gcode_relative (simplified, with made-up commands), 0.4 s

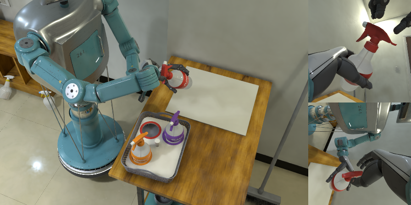R 537 -21 1197, 25 66 -71, -90 43 8, 44, tips 15 17 125, 22 76 126, 4 76 125. L 589 72 1095, 98 -7 -20, -19 -69 -70, 80, tips 15 1 126, 21 -100 126, 4 -89 127. Base. Camera 1012 -842 2151, -33 55 -77, 85 52 0

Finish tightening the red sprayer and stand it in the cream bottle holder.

T1 G91 G1 X4.7 Y14.0 Z-13.2 A-0.6 B-0.5 C0.2 S43.9
T2 G91 G1 X0.0 Y0.0 Z0.0 A0.0 B0.0 C0.0 S64.8
